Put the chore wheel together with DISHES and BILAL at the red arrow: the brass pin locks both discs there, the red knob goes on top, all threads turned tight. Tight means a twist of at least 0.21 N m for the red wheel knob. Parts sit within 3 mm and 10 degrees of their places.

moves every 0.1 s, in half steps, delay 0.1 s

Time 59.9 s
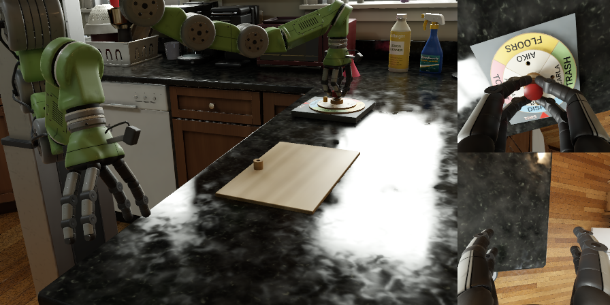C521 R447593422518593467463476410126t518426647i518574647m482574647r482426647e405582495 L584605652500600500420500440003t519509645i518490645m482490645r482509645e511554628

L497498496500610500500
L497498496500612500500
L497498496500614500500
L496498496500616500500
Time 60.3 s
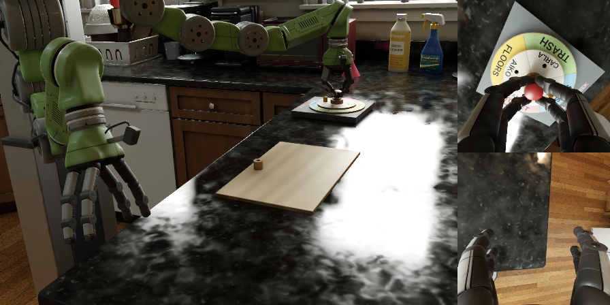C521 R447593422518593467463476410126t518426647i518574647m482574647r482426647e405582495 L584605652500600500401500512003t519509645i518490645m482490645r482510645e511553628

L496498496498614499500
L496498496498614499500
L496498496500614500500
L496498496500614500500
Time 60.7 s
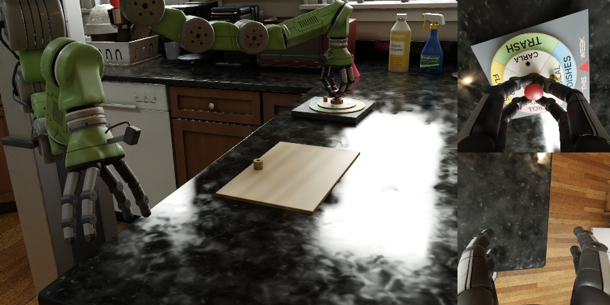C521 R447593422518593467463476410126t518426647i518574647m482574647r482426647e405582495 L584605652500600500451500587003t519509645i518490645m482491645r482510645e511551628

L496498496500614500500
L496498496500612500500
L496498496500614500500
L495498497500614500500
